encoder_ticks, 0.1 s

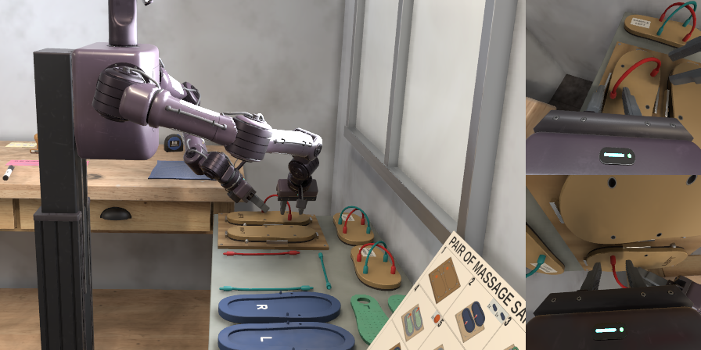R joints 74 9 -93 65 -51 10 51, 521 137 70, -5 58 -82, -100 -7 1, 44. L joints 48 62 -108 124 41 -69 -110, 443 234 50, 72 19 -66, 23 -97 -3, 32. Torso joints 752. Base. Camera 278 -1625 657, 8 96 -26, 100 -8 4
2885,2145,994,2792,1469,2161,2634,44,2590,2758,825,3455,2518,1264,791,32,752,0,0,2048

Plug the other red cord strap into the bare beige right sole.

2885,2205,1029,2869,1445,2129,2700,44,2614,2758,791,3477,2568,1250,756,32,752,0,0,2048
